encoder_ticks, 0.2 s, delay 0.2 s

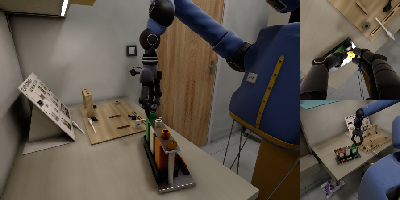R joints 131 20 -120 117 -60 27 -50, 644 -21 162, 1 0 -100, -59 -81 -1, 12, tips 0 -18 176, 15 17 177, -15 16 177. Torso joints 559. Base. Camera 752 592 401, -17 -93 -31, -98 18 0
3542,2278,677,3384,1370,2357,1482,12,0,-18,176,15,17,177,-15,16,177,559,0,0,2048

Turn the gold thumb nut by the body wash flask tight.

3511,2296,717,3380,1324,2347,1988,0,0,8,163,15,-1,170,-15,-3,170,559,0,0,2048
